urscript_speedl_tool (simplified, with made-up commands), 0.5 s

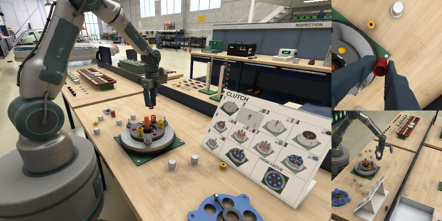R -75 363 875, 0 100 1, 51 0 86, 25. Base. Camera 494, 0 42 91, 100 1 0

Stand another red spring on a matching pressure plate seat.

speedl(in_tool([-0.155, -0.170, -0.046, 0.00, 0.00, 0.00]), a=5)
rq_move(255)
set_base([0.000, 0.000, 0.000])
